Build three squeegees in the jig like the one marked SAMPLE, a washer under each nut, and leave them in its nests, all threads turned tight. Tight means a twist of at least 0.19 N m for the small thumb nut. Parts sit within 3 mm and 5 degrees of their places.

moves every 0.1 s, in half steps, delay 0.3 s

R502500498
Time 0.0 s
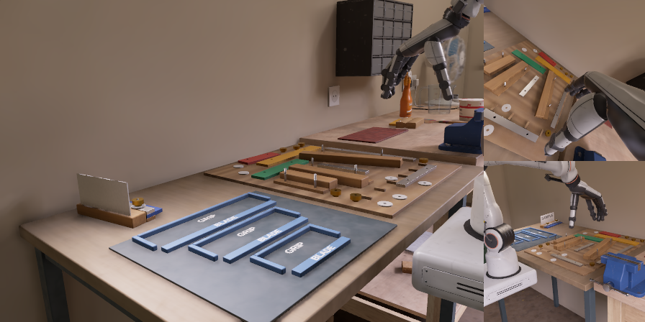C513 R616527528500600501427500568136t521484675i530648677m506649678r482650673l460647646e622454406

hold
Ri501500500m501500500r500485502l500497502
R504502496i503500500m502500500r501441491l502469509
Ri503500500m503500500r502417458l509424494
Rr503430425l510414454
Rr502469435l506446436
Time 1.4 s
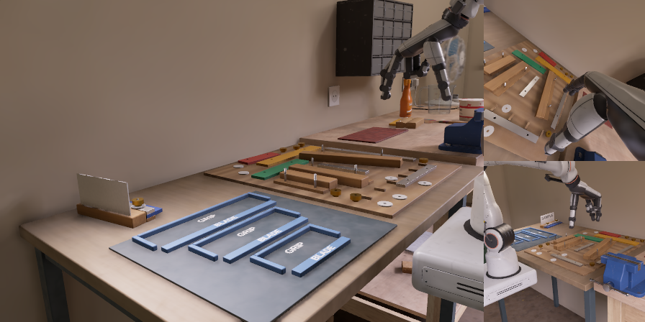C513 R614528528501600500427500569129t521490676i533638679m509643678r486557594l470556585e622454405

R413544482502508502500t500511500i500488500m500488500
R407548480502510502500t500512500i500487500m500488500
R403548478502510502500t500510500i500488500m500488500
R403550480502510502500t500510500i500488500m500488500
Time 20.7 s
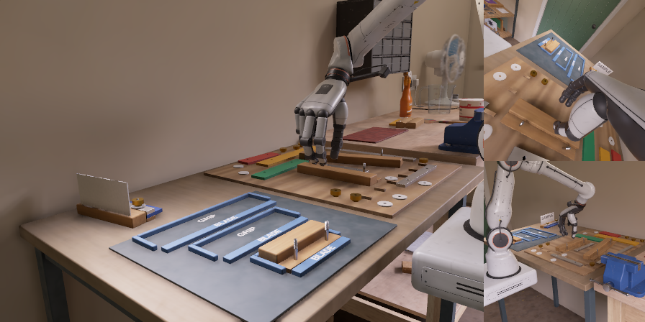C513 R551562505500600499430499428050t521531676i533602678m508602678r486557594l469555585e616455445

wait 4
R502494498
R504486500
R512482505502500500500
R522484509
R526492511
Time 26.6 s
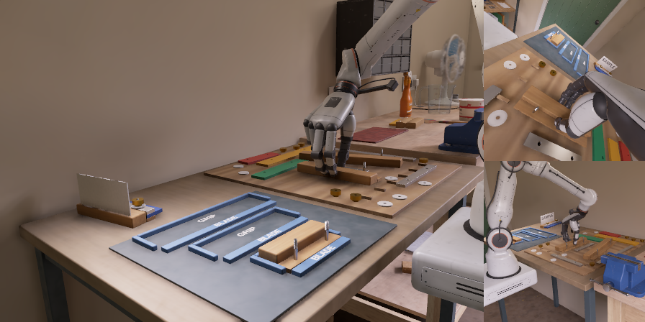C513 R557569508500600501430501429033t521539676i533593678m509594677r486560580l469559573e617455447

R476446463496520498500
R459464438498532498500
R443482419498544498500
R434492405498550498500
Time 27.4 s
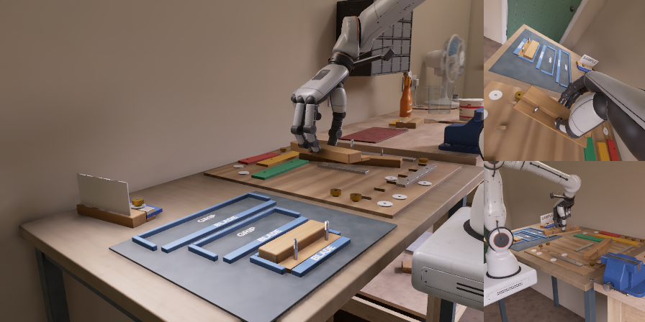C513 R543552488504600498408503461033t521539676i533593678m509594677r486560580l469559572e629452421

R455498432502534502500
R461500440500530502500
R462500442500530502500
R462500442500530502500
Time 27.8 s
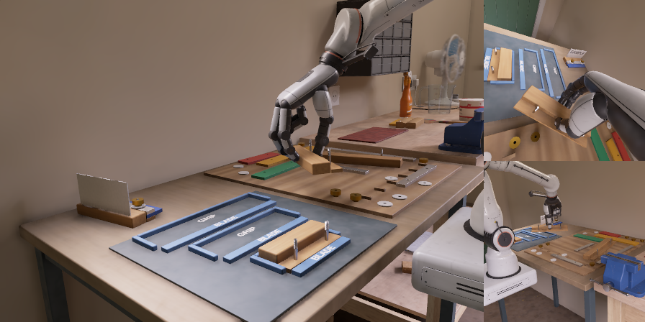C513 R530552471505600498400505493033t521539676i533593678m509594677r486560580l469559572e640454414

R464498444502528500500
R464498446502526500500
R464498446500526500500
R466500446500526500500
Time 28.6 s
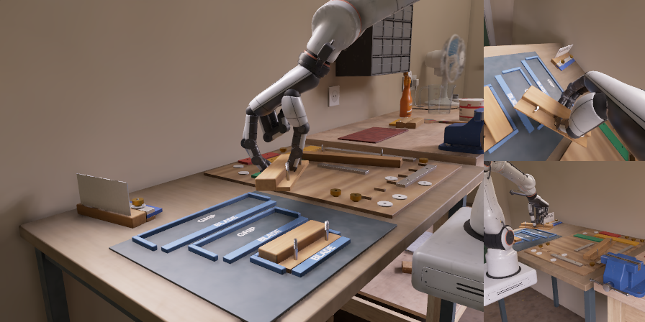C513 R513552448505600496407506535033t521539676i533593678m509593677r486560580l469559572e642453422

R457514434500534498500
R459528436500534498500
R470546453500524498500
R487554475500512498500
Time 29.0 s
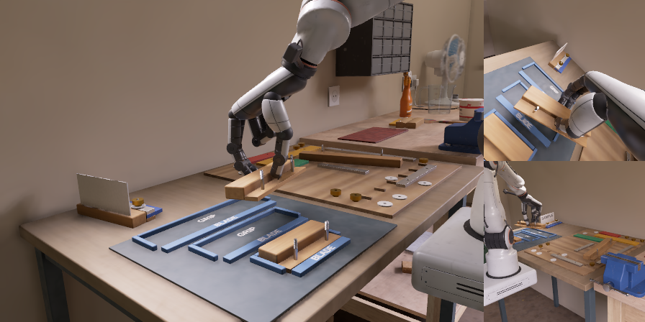C513 R504552436506600495417507556033t521539676i533593678m509594677r486560580l469559572e630452425

R498552490
R504540496
R506526498498500502500
R504512500
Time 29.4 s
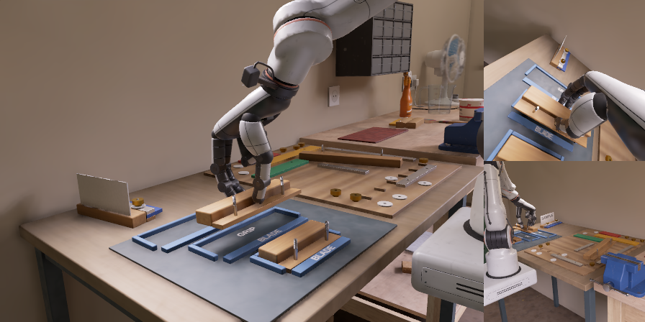C513 R498562428507600495427508568033t521539676i533593678m509593677r486560580l469559572e618452423

hold
hold
R504500498
hold
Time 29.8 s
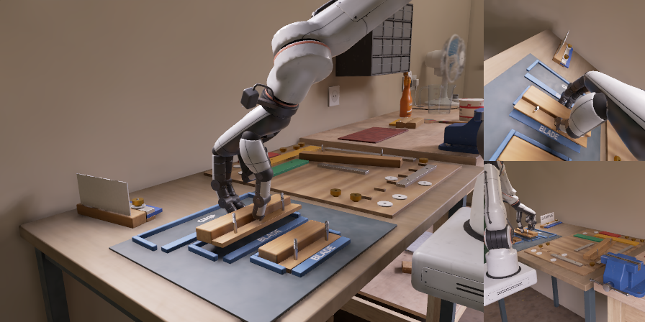C513 R498567427506600494427508568033t521539676i533593678m509593677r486560580l469559572e617452423

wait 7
R504502500
R504506500
R504510500500502498500
R504510500
R502508500500500500500
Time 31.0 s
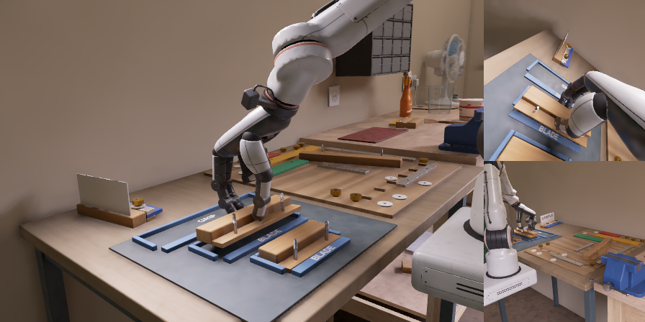C513 R498568428506600494427508568033t521539676i533593678m509593677r486560580l469559572e616452423

R502508500
R498506500
R496504500
R498504498
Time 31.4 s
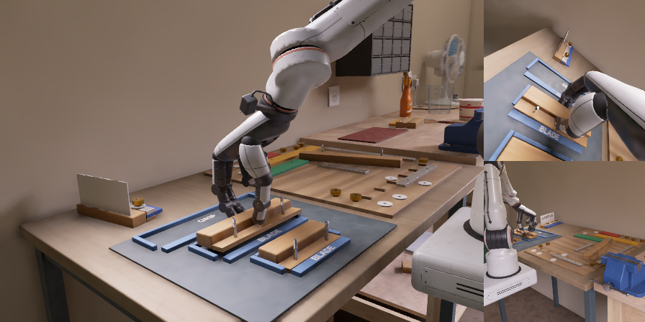C513 R498570428507600494427509568033t521539676i533593678m509593677r486560580l469559572e615453423

R500504498502500502500
R500506496506500506500
R502508496508500508500
R504508496508500508500
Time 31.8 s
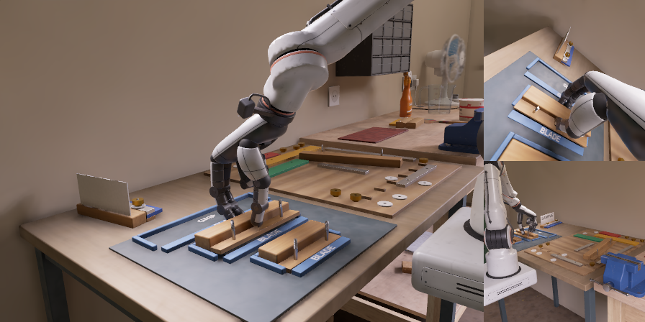C513 R497570428507600495428509568033t521539676i533593677m509593677r486560580l469559572e614453423

R504506494506500506500t505538487m499484494r500501499
R504506496504498504500
hold
hold
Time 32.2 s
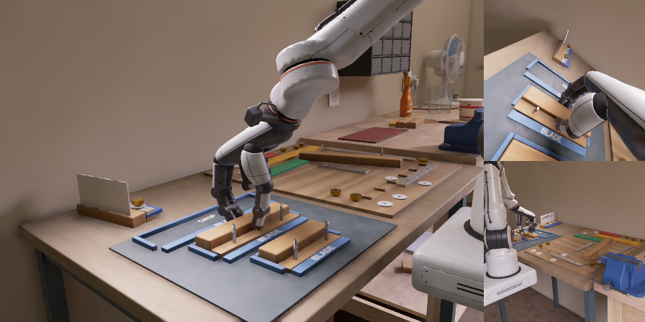C513 R498572428501600499428501569033t521538676i533592677m509593677r486560580l469559572e615453422

R502504498
Rt503529492i498487497m500488496
R504502500t501510498i499496499m500496499
Rt500499500i500501500m500501500
R504502500t500499500i500501500
Rt500499500i500502500m500502500
Rt500499500i500502500m500503500
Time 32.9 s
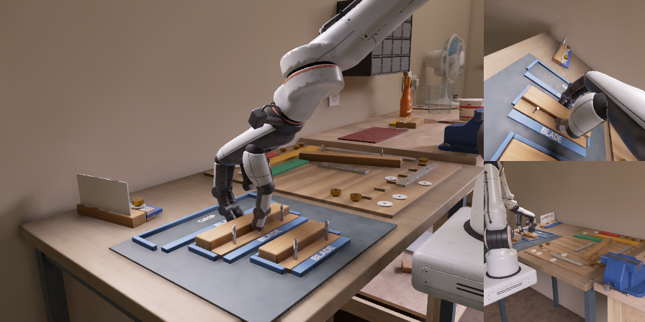C513 R498572428500600500427500568035t521537677i533593677m509593678r486561579l469559572e615453422

Rt500495499i500506500m500506500r500499502l500499502
R504500498m500507500r500496504
R504498498t500498500m500504500r500497509l501497507
R504492498r500499506l501498505
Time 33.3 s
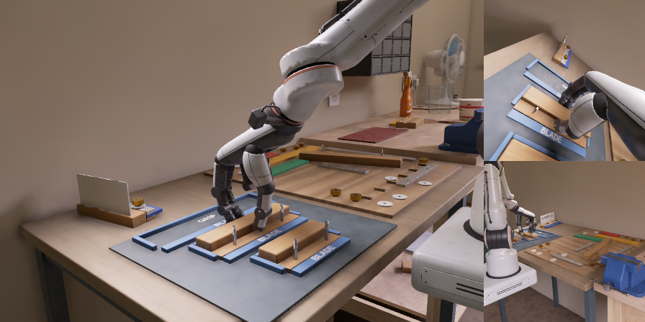C513 R498572428501600500427500568042t521534677i533596678m509597677r486560580l469559573e615453422

R504480498r500500504l502497505
R504462498r500500503l501498504
R506446502500502500500
R515442517500508500500r500500503
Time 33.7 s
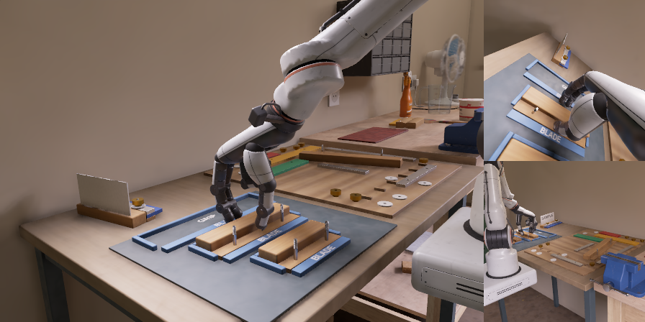C513 R498569428500600500427500568048t521532677i533600678m509601677r486557587l469556579e617452423

R528450535500512500500t501499500i501502500m500501500r500500503l500501502
R545468560500520500500r500500503
R560482583500526500500l500501502
R568494595500530498500
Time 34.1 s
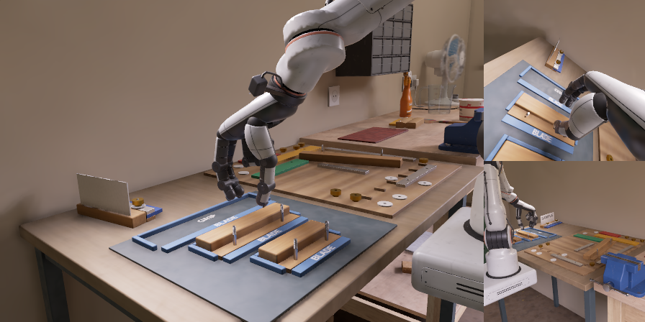C513 R501558432500600500430500572048t521532677i533600678m509601677r486557591l470554583e625452424

R572498603502534498500
R574500605502536498500r500500501
R576500605504534500500
R576500605504534498500
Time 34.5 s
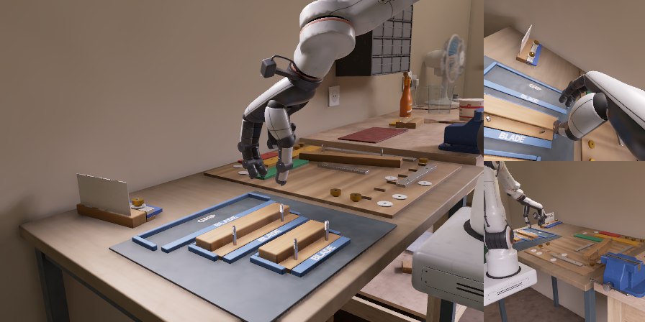C513 R514555452500600499448501585050t522531677i534602678m509602677r486557593l470555584e636452425

R575500607504536498500
R574502605504534498500
R576500605504534498500
R576500605504536498500
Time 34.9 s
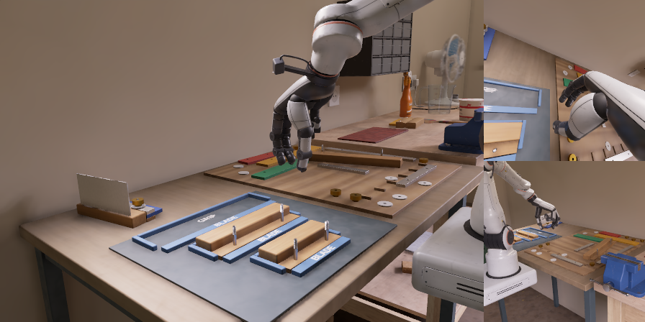C513 R529555475499600499471501596050t522531677i534602678m509602677r486557594l470555584e642453421

R575500607504536498500
R575502607504536498500
R575502607504534498500
R573500607504534496500
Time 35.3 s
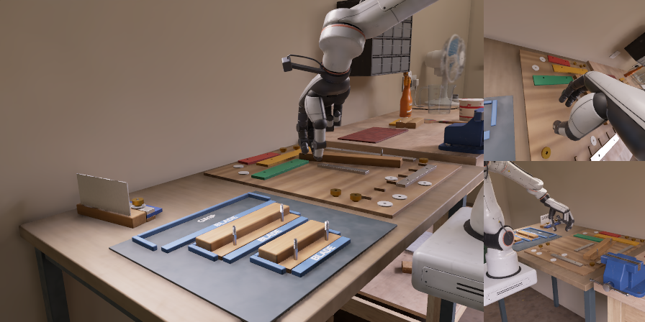C513 R545555498499600498496502600050t522531677i534602678m509602677r486557594l470555584e641453417

R575500607504536496500
R575502607504536498500
R576504605504534498500
R568510595504530496500
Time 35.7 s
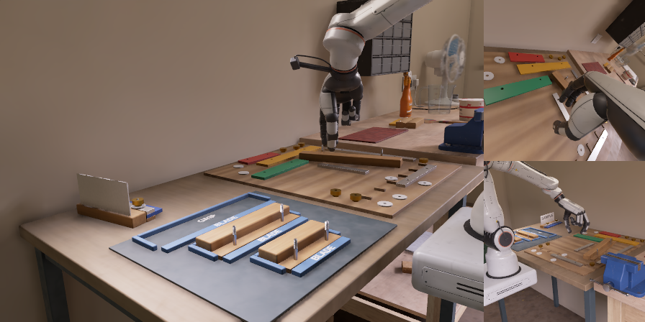C513 R560555522499600498522502598050t522531677i534602678m509602677r486557594l470555584e632452419

R555518576504526496500
R540526552504518498500
R525528531504510498500
R511522515
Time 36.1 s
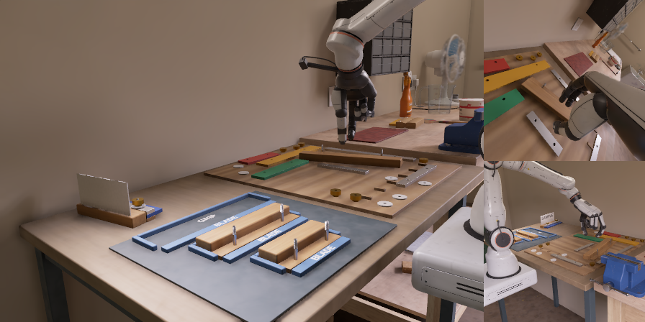C513 R573557542499600498543502590050t522531677i534602678m509602677r486557594l470555584e623452429

R504514504504502498500
R504506498
hold
R502502498
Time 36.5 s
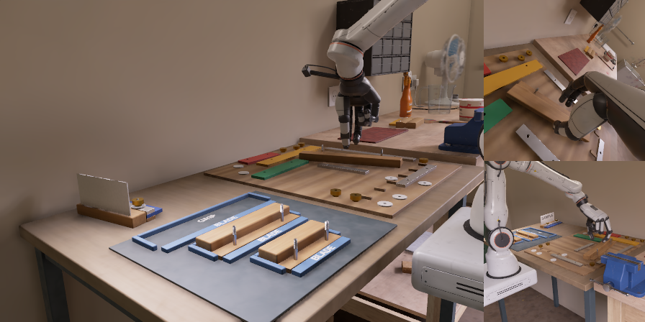C513 R576561546500600500547500588050t522531677i534602678m509602677r486557594l470555584e621452433

hold
hold
hold
hold
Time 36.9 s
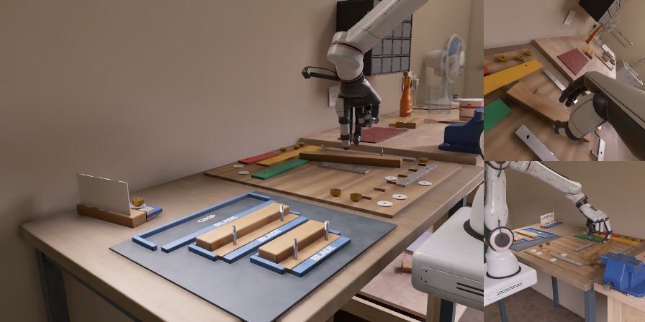C513 R577561546500600500547500588050t522531677i534602678m509602677r486557594l470555584e621452433

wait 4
R502508498
R502516500
R500528500498500500500
R500534500
R500532500
R502526498500498500500
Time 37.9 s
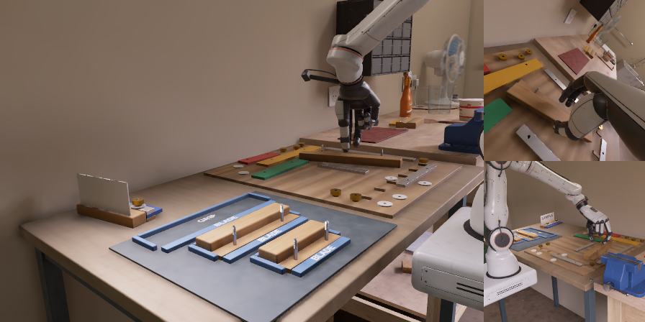C513 R576565547500600500547500588050t522531677i534602678m509602677r486557594l470555584e619453435

R502518498
R502512498
hold
hold
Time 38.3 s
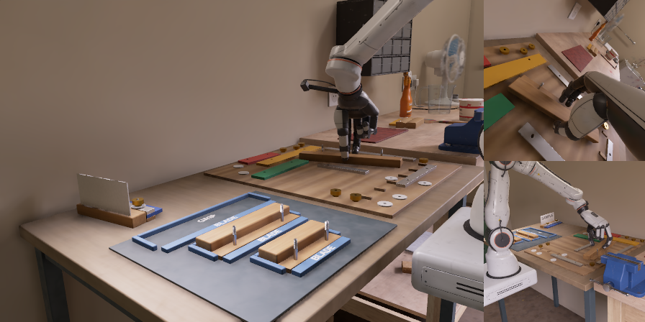C513 R576571547501600499546501589050t522531677i534602678m509602677r486557594l470555584e618453438

hold
Rt500505500i500496500m500496500
hold
Rm500496500
Rt500504500i500496500m500496500
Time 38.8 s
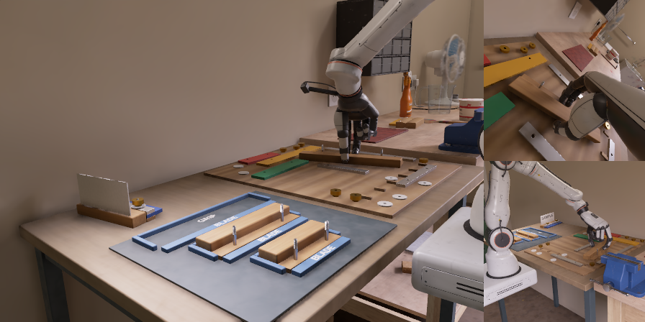C513 R576571547501600499547500589048t522532677i534601678m509601677r486557594l470555584e617453438

Rm500496500
Rt499504500i500496500m500496500
Rt499504500i499501500m500501500
Rt500506499i499498500m500497499r500500499
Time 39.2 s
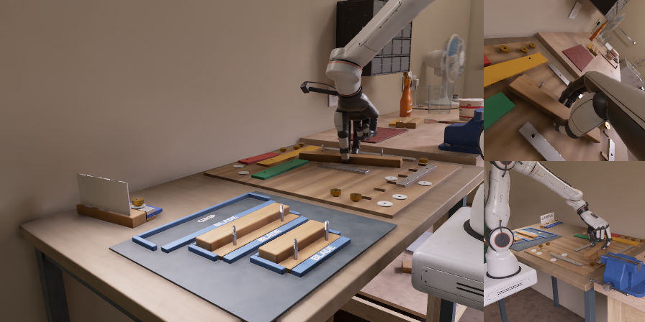C513 R576571547501600499547500589038t522537677i534597678m509596678r486557594l470555584e618453438

Rt502520495i498491498m500490497r500500496l501501497
Rt503532489i498483496m499483494l501501496
Rt504536487i498482495m499482493r500500496
Rt504537487i498481495m499481493r500500496l501501496
Rr500500496
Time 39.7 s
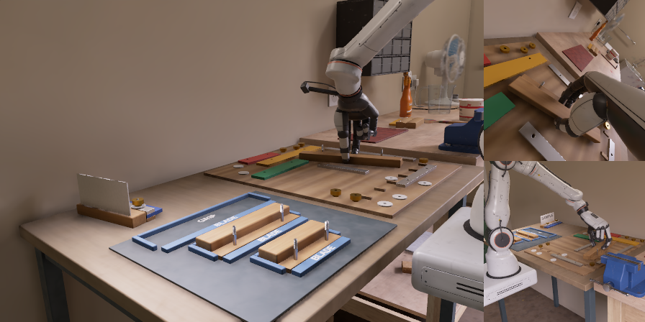C513 R576571547500600499546500589034t522540676i533595678m509595678r486557591l470556582e618453438

Rr499500496l501501497
Rr499501496l500501497
hold
R502496498r500501496l500501497
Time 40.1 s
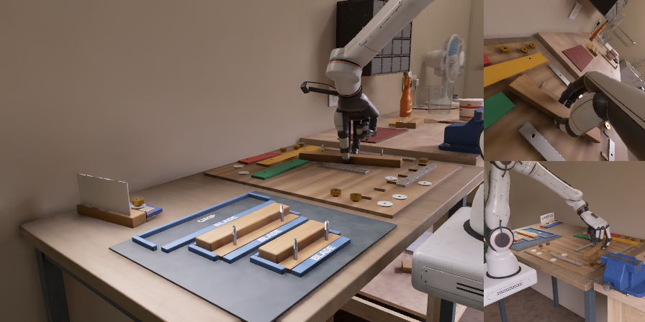C513 R576571547501600499546500589033t522541676i533595678m509595678r486557586l470557578e618453438

R502488498
R502476498r500501497l500501497
R504460498
R504442498500502502500i498481494r500502499
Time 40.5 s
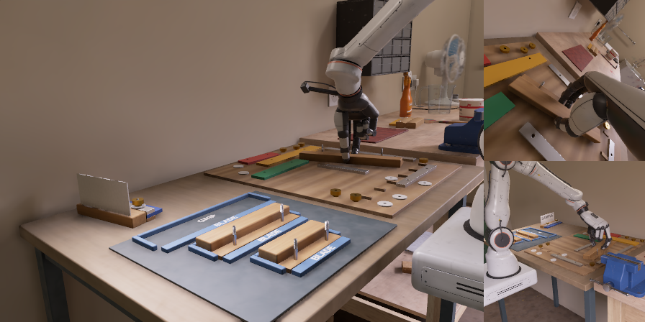C513 R576570547501600499547500589033t522541676i533595678m509595678r486558582l470559574e618453437

R502436498500506502500
R502440498500514500500r499502499
R502452498500526500500
R502468498500540500500
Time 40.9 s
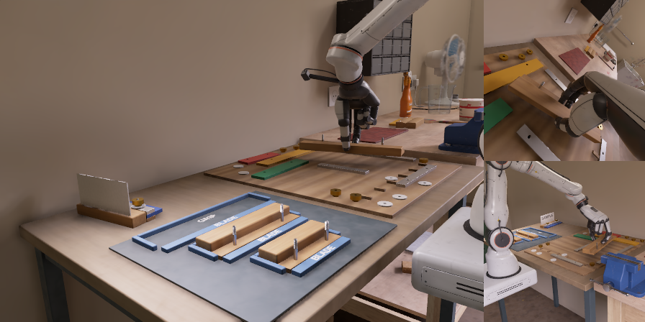C513 R576559547499600500548501587033t522540676i534594678m509595678r486560580l469559572e621452433

R500490498500546500500
R500510498498548498500
R502528496498540498500
R502542496498528498500
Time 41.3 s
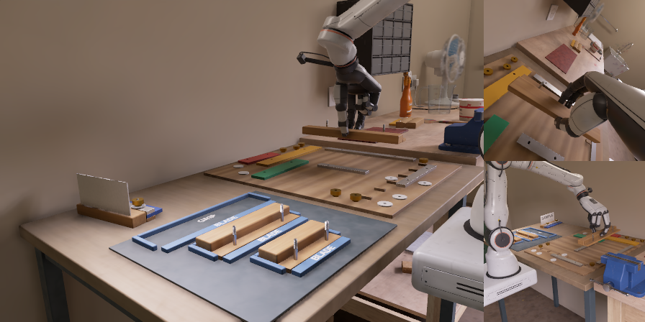C513 R576552547499600500570501572033t522540676i534594678m509595678r485560580l469559572e618453436

R502548496500516500500
R502546498500506500500
R504534498
R504522498
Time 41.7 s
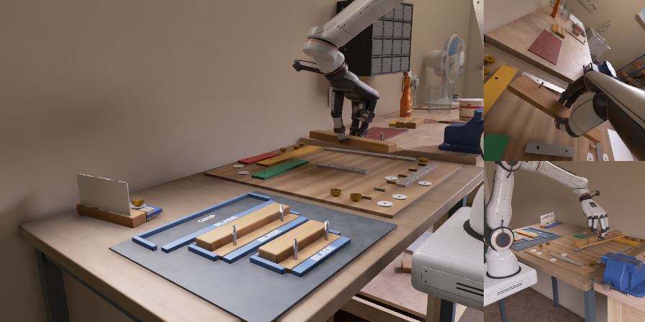C513 R576560546499600500584501554033t522540676i534594678m509595678r485560580l469559572e612455444

R502510498
hold
hold
hold
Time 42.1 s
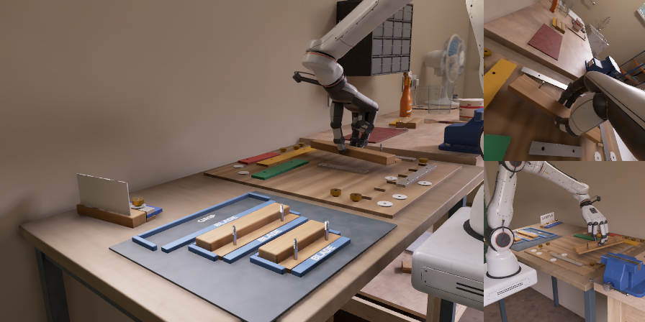C513 R576565546500600500585501553033t522540676i534594678m509595678r485560580l469559572e611456446

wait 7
R502500498
R502502498
R502504498
R502508498
R504510498
R504510498
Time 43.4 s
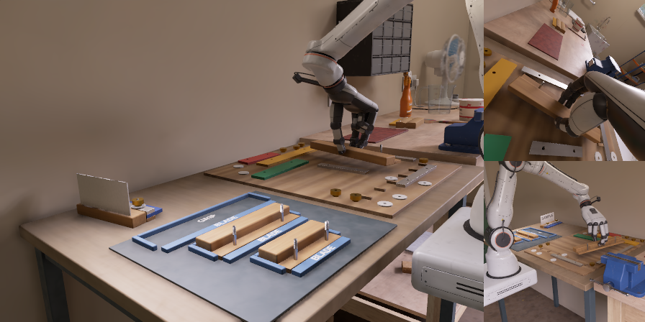C513 R576566546500600500585501553033t522540676i534594678m509595678r485560580l469559572e610456446

R502510498
R502510498
R502510498
R502510498
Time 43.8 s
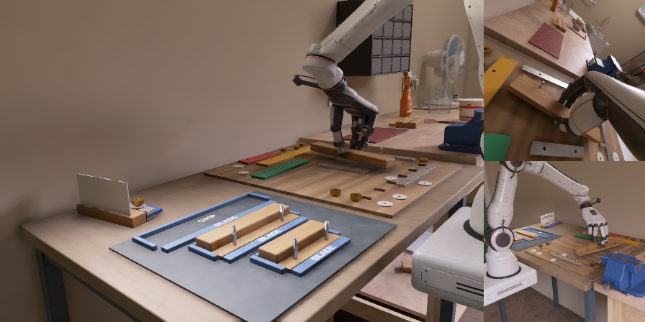C513 R576568546500600500584501554033t522540676i534594678m509595678r485560580l469559572e610456447

R502510498
R502508498
R504506498
hold
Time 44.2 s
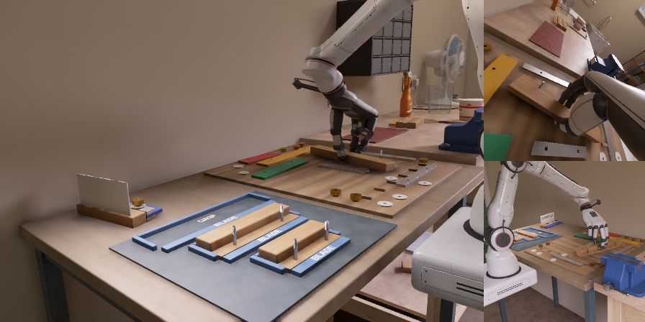C513 R576570546500600500584501553033t522540676i534594678m509595678r485560580l469559572e609457448

hold
Rt502521494i499490497m499490496
R502500498t500502500i500499500m500499500
Rt500499500i500501500m500501500
Rt500499500i500501500m500501500
Rt500499500i500502500m500502500
Rt500498500i500502500m500502500
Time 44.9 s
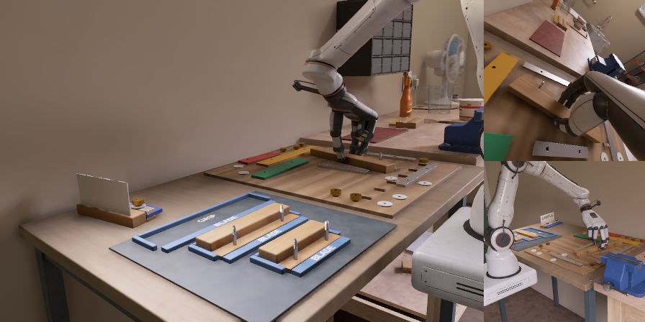C513 R576571546500600500585500553037t522538677i534596678m509596678r485560580l469559572e609457448

Rt500493500i500506500m500506500r500498503l500499502
Rt500494500m500504500r500497509l501497508
R504492498t500497500i499506500m500502500r500500507l501498505
R504482498r500499504l502497505
R502464498i500499500r500500503l501498504
R500450498500498500500i500497500
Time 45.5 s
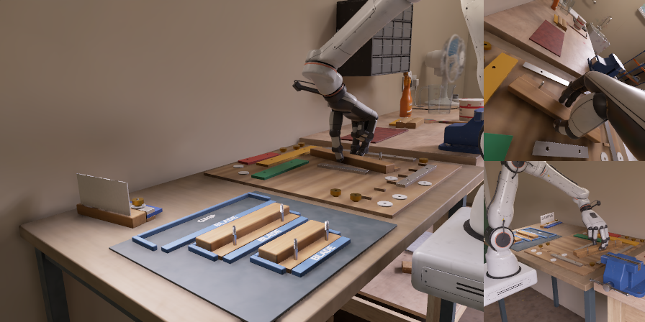C513 R576571546500600500584500554049t521532677i534602678m509601678r486558586l469557577e609457448

R502446498500488500500r500500503
R502452498500478500500t500499500i500499500m500501500r500500503l500500502
R504466498500466500500i500501500r500500503
R502480498500452500500l500501502
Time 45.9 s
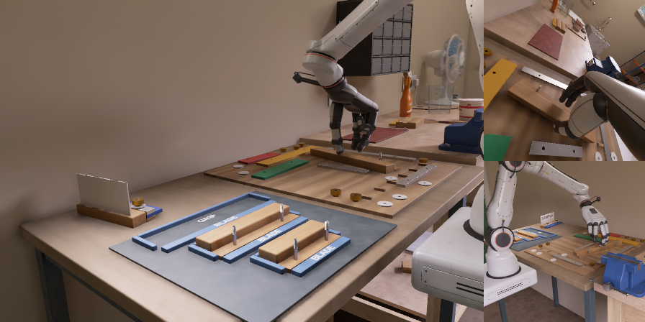C513 R576562546500600500584500555048t522532677i533602678m509601678r486558590l470555582e612455443

R502492498500444500500r500499502
R502498498502438500500
R504500498502438502500
R504498496502438502500
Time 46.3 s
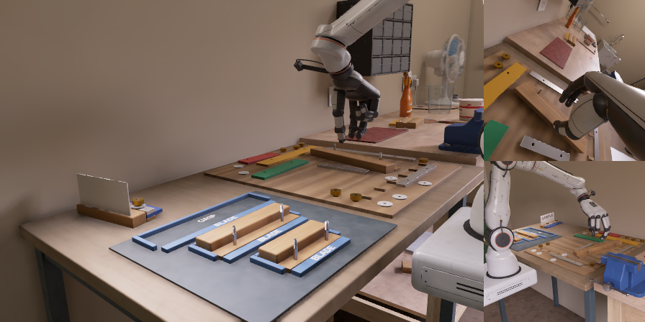C513 R576556546500600499563500577050t521531677i533602678m509602678r486558593l469555584e619453435

R504500498502438502500
R502500498500440502500
R504500498500448502500
R504500498502458504500
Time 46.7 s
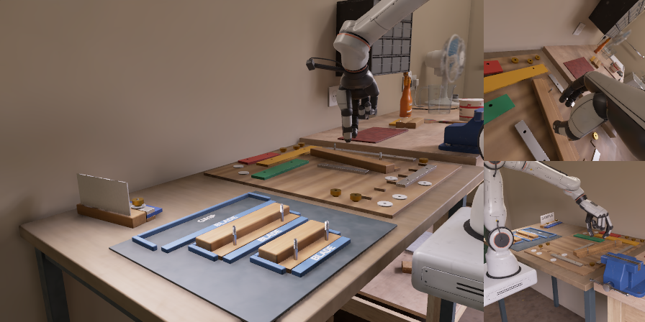C513 R576556546501600500521500598050t521531677i533602678m509602678r486557594l469555585e626452426

R504500498502462504500
R504500498500462502500
R506500498500464502500
R506500498500466502500
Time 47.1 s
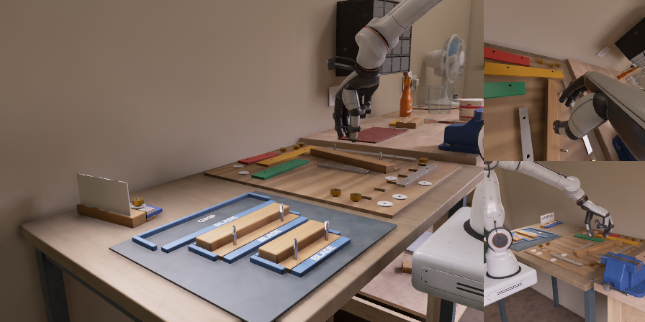C513 R576556546501600500487500599050t521531677i533602678m509602678r486557594l469555585e627452423

R504500498500466504500
R504502500500464504500
R504502500498464502500
R504502498498462502500
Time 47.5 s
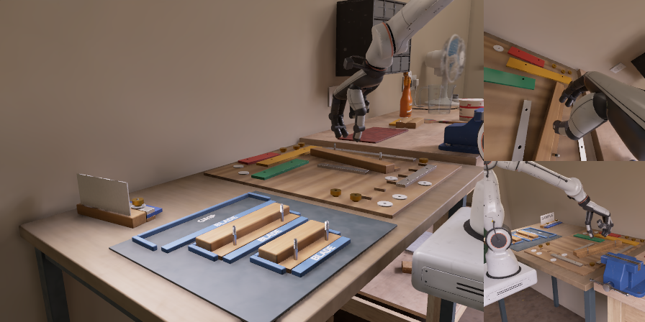C513 R576555546501600500457500590050t521531677i533602678m509602678r486557594l469555585e627452423

R504502498500456502500
R504502498500450502500
R502502498498444502500
R502504498498440502500
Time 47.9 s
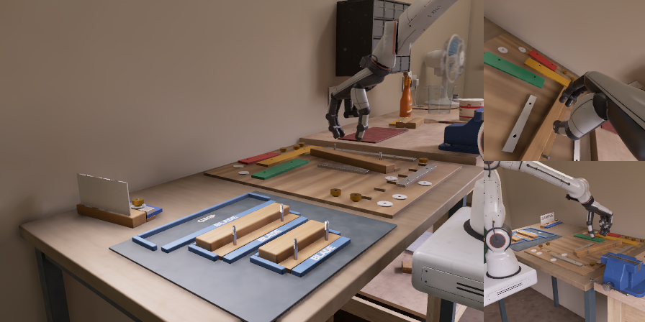C513 R576555546501600501433500574050t521531677i533602678m509602678r486557594l469555585e626452428

R504504498498438502500
R504502498496438502500
R502502498496438502500
R502504498496438500500
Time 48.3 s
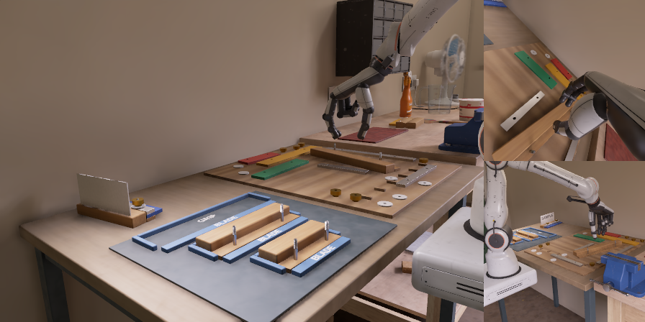C513 R576555546501600502410500544050t521531677i533602678m509602678r486557594l469555585e625453437

R502504498496438500500
R502504498496438500500
R504508496496444500500
R502518496496452500500
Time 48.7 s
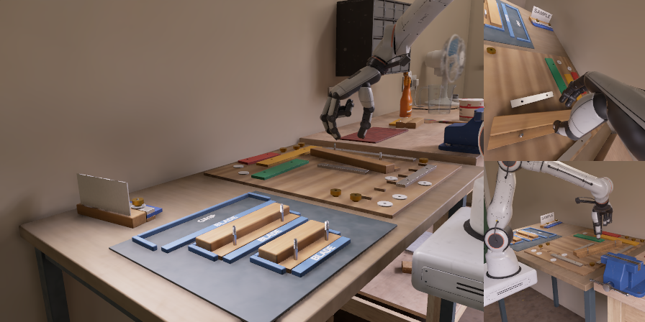C513 R576555546500600502400500492050t521531677i533602678m509602678r486557594l469555585e623457454

R502524496496464500500
R500528496498478498500
R500526496498488498500
R502518498
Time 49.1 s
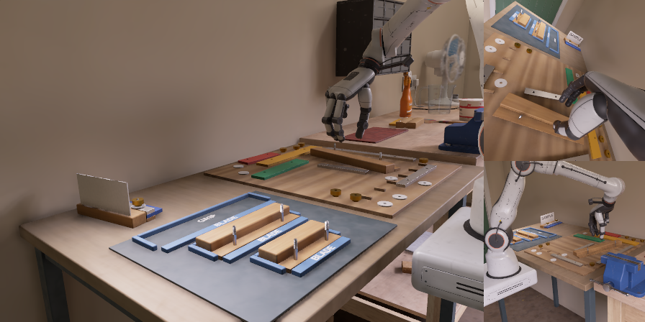C513 R576557546499600501411500454050t521531677i533602678m509602678r486557594l469555585e621462465

R502510498
hold
hold
hold
